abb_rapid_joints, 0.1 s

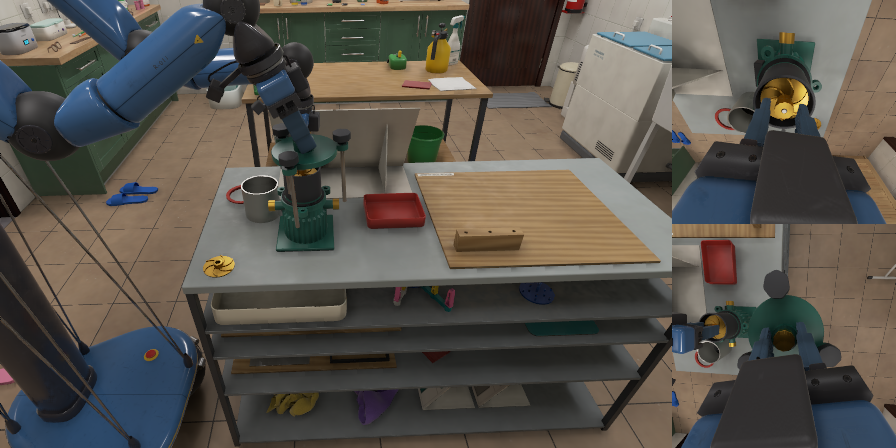R joints -14 34 89 0 -100 0, 671 -72 386, 38 10 -92, 24 -97 0, 36. L joints -6 36 59 0 -95 0, 642 160 226, 0 0 -100, -10 -99 0, 38. Torso joints 845. Base. Camera 729 -718 682, -1 80 -59, 100 0 -1
T_ROB_R: MoveAbsJ [-13.5,34.1,89.1,0.4,-100.1,-0.3], vmax, fine, tool0;
T_ROB_R: g_MoveTo 35.5;
T_ROB_L: MoveAbsJ [-5.6,36.4,58.6,0.1,-95.2,-0.2], vmax, fine, tool0;
T_ROB_L: g_MoveTo 37.6;
Set_torso [845.0];
Set_base [0.0,0.0,0.0];

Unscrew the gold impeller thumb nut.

T_ROB_R: MoveAbsJ [-13.6,34.0,89.6,0.4,-100.4,-0.3], vmax, fine, tool0;
T_ROB_R: g_MoveTo 0.0;
T_ROB_L: MoveAbsJ [-5.6,36.3,57.6,0.1,-93.9,-0.2], vmax, fine, tool0;
